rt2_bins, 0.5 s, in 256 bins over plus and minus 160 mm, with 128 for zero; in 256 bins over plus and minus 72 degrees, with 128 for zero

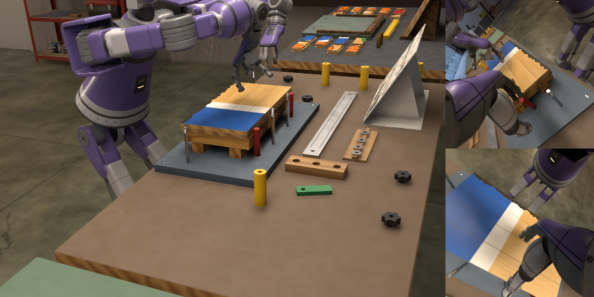R 429 146 193, 47 10 -88, -85 -20 -48, 96, tips 15 -12 123, 24 105 124, 6 107 125, -10 40 66. L 325 386 175, 8 7 -99, -15 99 5, 54, tips 14 -12 124, 24 -81 125, 7 -82 125, -10 -40 66. Base. Camera 1403 -1169 716, -59 69 -42, 77 63 -5

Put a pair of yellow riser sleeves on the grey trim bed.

0 128 128 128 128 128 128 0 128 128 128 128 128 128 128 128 128 128 128 128 128 128 128 128 128 128 111 128 128 128 128 128 128 128 128 128 128 128 128 155 177 128
